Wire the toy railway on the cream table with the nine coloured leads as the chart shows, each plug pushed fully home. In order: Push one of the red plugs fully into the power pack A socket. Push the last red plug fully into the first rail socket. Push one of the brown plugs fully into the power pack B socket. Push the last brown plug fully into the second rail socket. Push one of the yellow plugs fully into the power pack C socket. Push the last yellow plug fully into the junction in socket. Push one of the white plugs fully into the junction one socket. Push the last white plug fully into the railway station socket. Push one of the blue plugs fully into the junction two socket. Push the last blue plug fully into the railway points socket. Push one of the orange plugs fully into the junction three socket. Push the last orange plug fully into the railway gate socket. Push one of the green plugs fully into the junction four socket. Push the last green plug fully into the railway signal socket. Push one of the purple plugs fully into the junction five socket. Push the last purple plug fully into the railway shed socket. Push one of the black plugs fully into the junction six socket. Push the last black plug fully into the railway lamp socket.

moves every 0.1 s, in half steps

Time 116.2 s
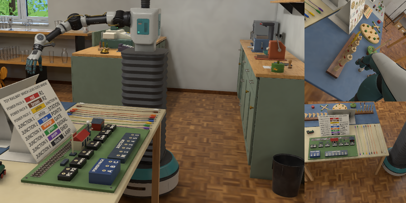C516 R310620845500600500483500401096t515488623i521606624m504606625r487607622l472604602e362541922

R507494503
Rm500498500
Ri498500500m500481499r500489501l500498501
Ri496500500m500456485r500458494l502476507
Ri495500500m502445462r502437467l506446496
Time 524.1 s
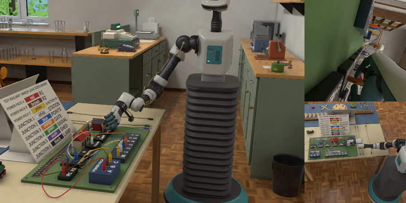C516 R441658673419546464541501409009t516529607i518562608m507545564r490543556l478542551e507634782

R537476516t501499499i500504499m499499508r500498507l501498506
R547468522m499500506r500499504l500499504
R548460521i500499500m500500504r500500504l500500503
R540442518m500500503r500500502l500500502
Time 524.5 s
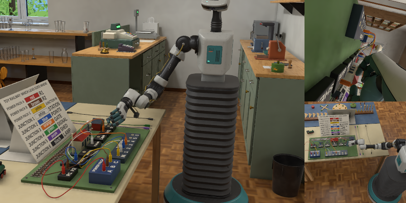C516 R449653677419546464541500409012t517528606i518566607m506544572r490541563l478540557e508635788

R529424513r500500502
R520414510r500500502
R516416508l500500501
R513430505r500499501
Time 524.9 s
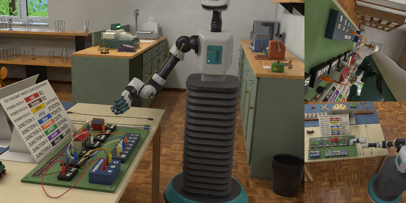C516 R454637679419546464541500409011t517528606i518566608m506543574r490541565l478540559e503632791

R509446504l500499501
R506470502
R504486501
Rl501500500
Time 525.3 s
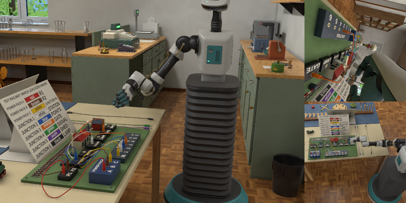C516 R455630679419546464541501409011t517528606i518566608m506543574r490540566l478539560e501631791

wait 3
Rt500499501i499501502
Rt501494509i498509511
Rt501481517i497524517
Rt500469516i498532513
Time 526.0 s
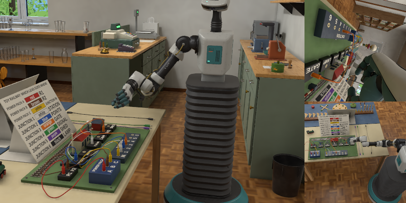C516 R455630679419546464541501409025t518521616i515577620m506544574r490540566l479539560e501631791

Rt498469508i500525505
Rt498478501
Rt498490498i501506498
hold
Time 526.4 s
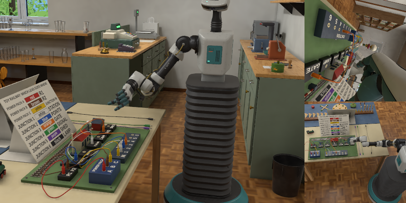C516 R455630679419546464541500409069t516489623i515602625m506544574r490540566l479539560e501631791

hold
R506494502500502494500t500501500i500502499
R509492504501504485500t500505501i500499500
R511488504503508475500t500504501
